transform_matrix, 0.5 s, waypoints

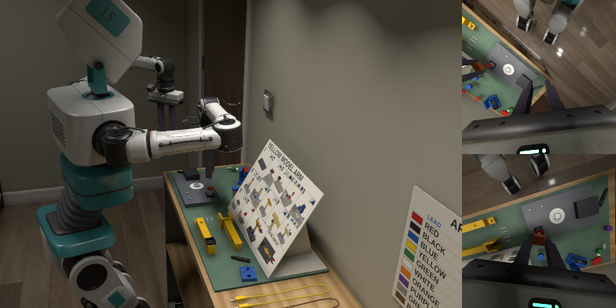R 437 -83 927, 1 0 -100, 64 77 1, 31. L 369 137 1027, 0 0 -100, -56 83 0, 32. Base. Camera -361 -1463 1706, 50 77 -40, 85 -53 3
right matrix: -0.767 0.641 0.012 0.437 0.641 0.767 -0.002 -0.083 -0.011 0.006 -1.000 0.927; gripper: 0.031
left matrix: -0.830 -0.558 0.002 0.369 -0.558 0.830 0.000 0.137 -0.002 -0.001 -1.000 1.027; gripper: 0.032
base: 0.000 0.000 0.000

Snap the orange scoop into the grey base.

right matrix: -0.960 0.279 -0.004 0.359 0.279 0.960 -0.002 -0.072 0.003 -0.003 -1.000 0.878; gripper: 0.020
left matrix: -0.830 -0.558 0.002 0.369 -0.558 0.830 0.001 0.137 -0.003 0.000 -1.000 1.027
